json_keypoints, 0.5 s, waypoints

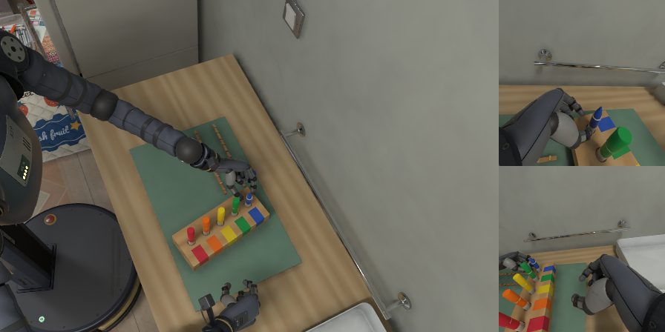R 589 -285 179, -5 71 -70, 100 7 0, 17, tips 15 25 124, 15 69 126, 7 44 74, -10 40 66, -22 39 60. L 652 -2 97, 32 -62 -72, -88 -47 1, 15, tips 15 -25 124, 15 -66 125, 7 -44 64, -10 -42 58, -22 -41 53. Base. Camera 491 -528 1302, 13 45 -88, 99 -12 9
{"right": {"points": [594.9, -370.5, 263.8, 570.5, -286.8, 179.4, 607.1, -284.1, 179.5], "thumb": [15.1, 24.7, 124.1], "index": [15.3, 69.0, 125.6], "middle": [6.6, 43.9, 74.2], "ring": [-10.0, 40.2, 65.8], "little": [-21.7, 38.6, 59.6]}, "left": {"points": [613.4, 72.1, 183.0, 636.3, -10.2, 96.9, 666.9, 6.0, 96.5], "thumb": [15.1, -25.5, 124.0], "index": [15.2, -66.4, 125.2], "middle": [6.5, -43.8, 64.5], "ring": [-10.0, -42.1, 57.7], "little": [-21.9, -40.9, 52.5]}, "base": [0.0, 0.0, 0.000]}

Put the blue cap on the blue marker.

{"right": {"points": [594.4, -369.4, 264.8, 570.1, -285.8, 180.2, 606.5, -283.1, 180.3], "thumb": [15.3, 24.0, 124.1], "index": [15.2, 68.8, 125.5], "middle": [6.6, 44.0, 74.3], "ring": [-10.1, 40.2, 65.7], "little": [-21.4, 38.6, 59.7]}, "left": {"points": [613.2, 170.9, 174.3, 648.6, 91.4, 89.6, 678.0, 113.0, 89.5], "thumb": [15.3, -24.9, 123.9], "index": [14.7, -68.7, 125.2], "middle": [6.6, -43.3, 72.4], "ring": [-9.9, -41.0, 64.3], "little": [-21.5, -39.5, 58.2]}, "base": [-0.1, 0.0, 0.000]}
